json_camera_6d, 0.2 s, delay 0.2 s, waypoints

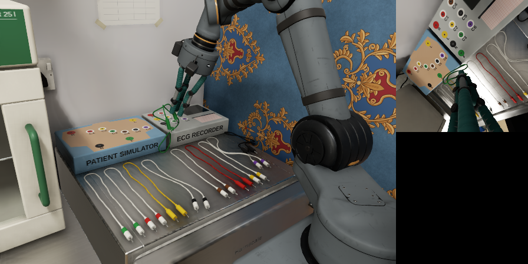R -62 -66 891, -37 80 47, 77 -1 63, 13. Camera 451, 5 -91 -41
{"arm": {"position": [-0.062, -0.066, 0.891], "rotation": [-0.511, -0.600, 0.615, 0.774, -0.012, 0.633], "gripper": 0.013}}

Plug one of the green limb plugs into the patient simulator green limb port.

{"arm": {"position": [-0.052, -0.049, 0.849], "rotation": [-0.534, -0.378, 0.756, 0.838, -0.119, 0.533], "gripper": 0.000}}
